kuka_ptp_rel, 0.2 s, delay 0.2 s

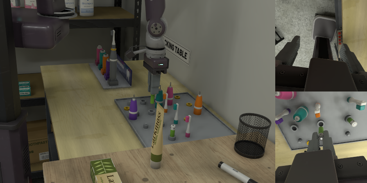R joints 95 38 34 99 0 8 -28, 30 -528 103, 0 -1 -100, -92 -39 1, 12. L joints -17 4 15 124 0 37 17, 334 102 327, 0 0 -100, 0 -100 0, 94. Torso joints 875. Base. Camera -1050 -503 549, 92 3 -39, 5 -100 5

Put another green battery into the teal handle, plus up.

R: PTP_REL {A1 -3.91, A2 -7.56, A3 0.11, A4 6.81, A5 -0.09, A6 0.66, A7 4.00}
R: GRIP(0.4)
L: PTP_REL {A1 -0.06, A2 0.02, A3 -0.01, A4 -0.03, A5 -0.02, A6 0.03, A7 0.07}
